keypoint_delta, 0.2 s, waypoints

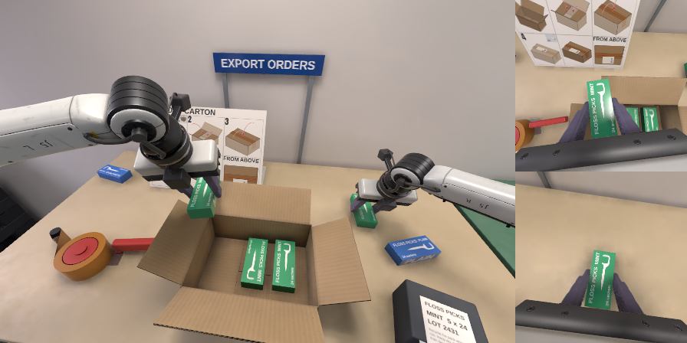R 341 498 444, 6 91 41, 99 0 -16, 51. L -122 329 343, 7 91 41, 100 -9 2, 50. Base. Head 4 38. Camera 1372, 0 61 79, 100 0 0

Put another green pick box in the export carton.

R491467495504500499496500501 L519516467492509484501498502 B500500500 E500499
